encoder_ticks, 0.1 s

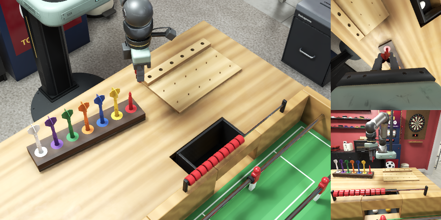R joints -7 43 -28 79 21 64 -82, 636 -109 176, -1 -1 -100, 85 -52 0, 20. Torso joints 518. Base. Camera 1377 -716 1130, -47 45 -76, 68 73 1
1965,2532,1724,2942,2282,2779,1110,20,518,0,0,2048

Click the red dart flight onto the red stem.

1956,2543,1668,2955,2325,2786,1249,0,518,0,0,2048
